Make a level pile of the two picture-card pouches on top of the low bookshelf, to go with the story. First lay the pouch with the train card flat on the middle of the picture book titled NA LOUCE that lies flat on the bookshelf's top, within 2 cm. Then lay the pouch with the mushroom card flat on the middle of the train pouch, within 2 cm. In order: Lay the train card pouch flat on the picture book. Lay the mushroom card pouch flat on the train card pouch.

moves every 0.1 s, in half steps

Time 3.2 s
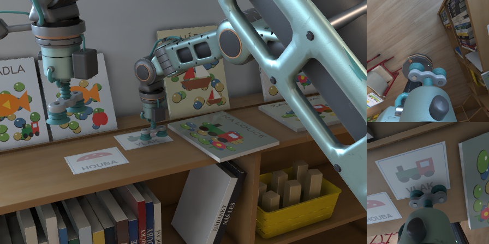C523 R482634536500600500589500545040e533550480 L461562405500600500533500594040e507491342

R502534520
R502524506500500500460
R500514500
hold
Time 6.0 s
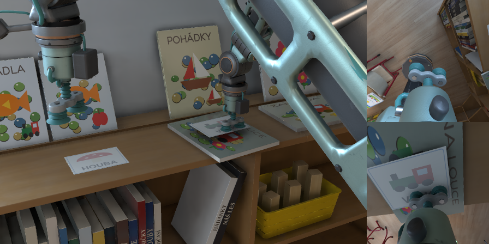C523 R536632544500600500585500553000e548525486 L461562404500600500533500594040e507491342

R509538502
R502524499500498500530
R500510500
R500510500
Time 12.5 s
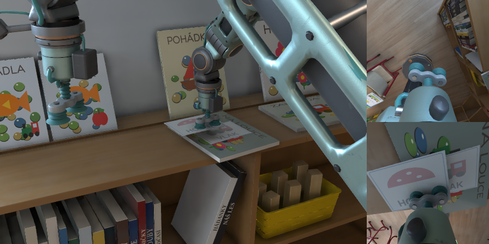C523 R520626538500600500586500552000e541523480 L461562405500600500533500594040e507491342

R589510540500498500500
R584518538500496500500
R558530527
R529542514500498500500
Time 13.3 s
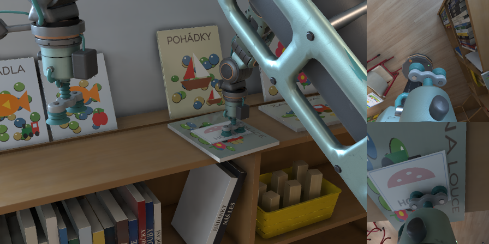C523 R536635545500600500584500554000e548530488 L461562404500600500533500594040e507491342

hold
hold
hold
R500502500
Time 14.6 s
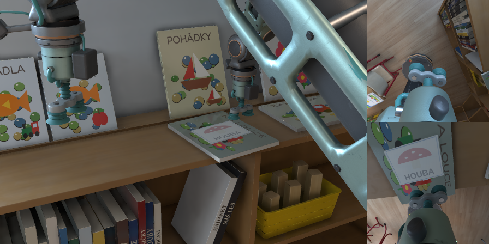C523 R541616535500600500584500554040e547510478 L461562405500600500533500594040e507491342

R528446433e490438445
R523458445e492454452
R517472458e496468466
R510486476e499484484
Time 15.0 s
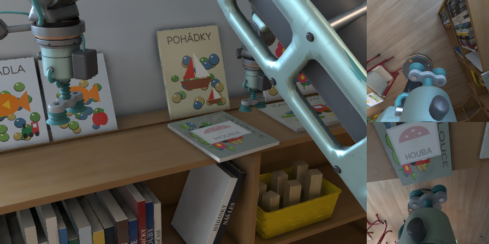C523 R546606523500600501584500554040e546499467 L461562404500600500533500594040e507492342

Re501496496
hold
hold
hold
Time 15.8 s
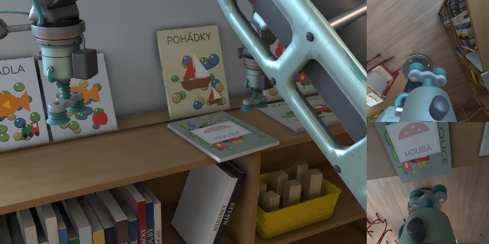C523 R546606522500600500584500554040e546498467 L461562405500600500533500594040e507492342

hold
hold
hold
hold
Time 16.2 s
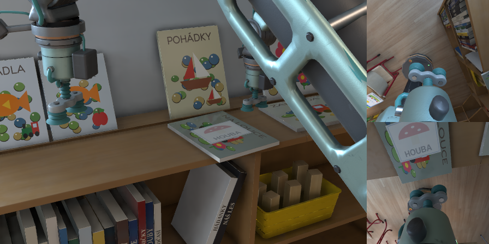C523 R546606522500600500584500554040e546498467 L461562405500600500533500594040e507492342

done
